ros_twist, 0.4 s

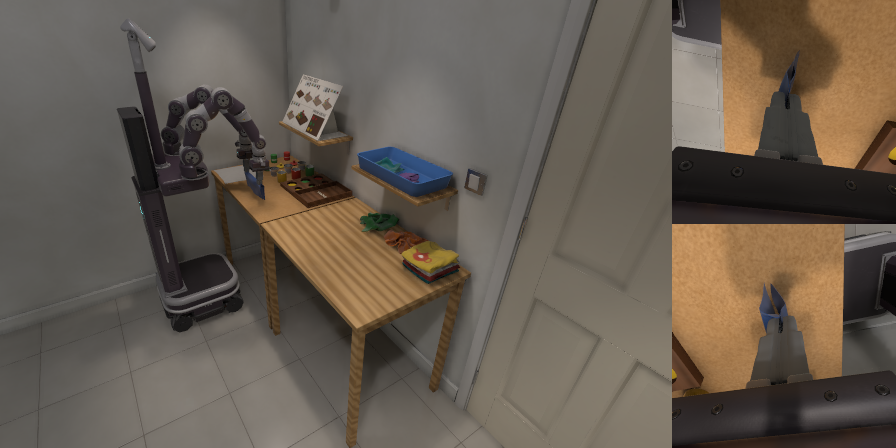R 375 -244 124, -6 4 -100, -100 0 6, 2. L 380 -42 124, -8 -3 -100, 100 0 -8, 2. Base. Camera -306 -2020 951, 48 72 -50, 84 -54 2

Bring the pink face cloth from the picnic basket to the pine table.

right_twist: {linear: {x: -0.035, y: -0.073, z: 0.001}, angular: {x: 0.00, y: 0.03, z: 0.00}}
right_gripper: {position: 0.000}
left_twist: {linear: {x: -0.036, y: -0.069, z: 0.001}, angular: {x: 0.01, y: 0.02, z: 0.00}}
left_gripper: {position: 0.000}
cmd_vel: {linear: {x: 0.000, y: 0.000}, angular: {z: 0.000}}
